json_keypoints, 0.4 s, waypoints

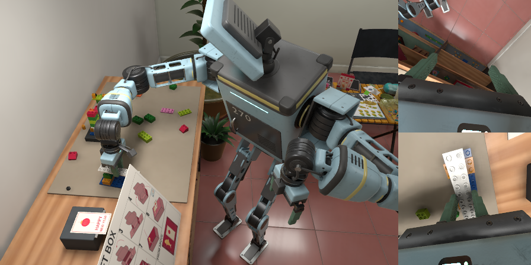R 576 -256 81, 0 -1 -100, 83 55 -1, 31. L 341 297 205, 0 -1 -100, 49 87 0, 110. Base. Camera 883 475 963, -52 -51 -68, -71 70 1
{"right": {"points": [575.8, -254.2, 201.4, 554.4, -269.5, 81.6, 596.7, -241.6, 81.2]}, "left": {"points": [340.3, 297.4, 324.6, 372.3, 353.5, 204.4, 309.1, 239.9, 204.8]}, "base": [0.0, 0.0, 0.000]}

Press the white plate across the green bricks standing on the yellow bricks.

{"right": {"points": [576.0, -255.6, 191.7, 558.7, -266.6, 71.7, 592.4, -244.4, 71.6]}, "left": {"points": [340.2, 297.4, 324.6, 372.2, 353.5, 204.4, 309.0, 240.0, 204.8]}}
